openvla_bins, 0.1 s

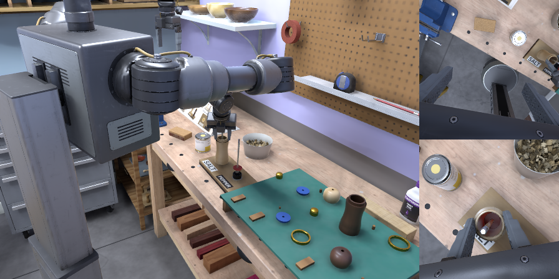R 52 -12 1300, 6 62 78, 99 6 -13, 43. L -172 -395 1340, -1 89 45, 72 32 -61, 110. Base. Camera 725, 1 -89 -45

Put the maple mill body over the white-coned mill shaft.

128 130 128 128 128 128 77 128 128 128 128 128 128 255 128 128 128
